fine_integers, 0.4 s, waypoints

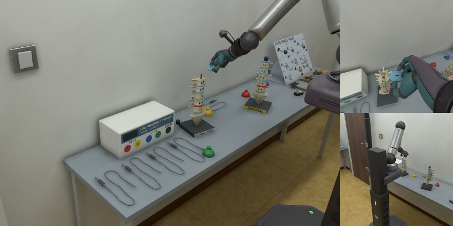R 562 220 312, 33 40 -85, 77 -64 0, 20, tips 17 22 107, 17 69 107, 6 44 68, -10 41 61, -22 40 55. Base. Camera -308 1357 817, 62 -63 -46, -70 -72 4
56214,22022,31188,-25515,-11995,-7215,1952,1670,2173,10664,1733,6858,10742,649,4390,6777,-1005,4148,6062,-2169,3990,5502,0,0,0

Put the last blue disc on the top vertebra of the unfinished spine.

57362,23520,31097,-25458,-12100,-7176,1710,1626,2258,10619,1781,6547,10639,650,4390,6787,-1012,4159,6067,-2133,3985,5508,-3,-8,0
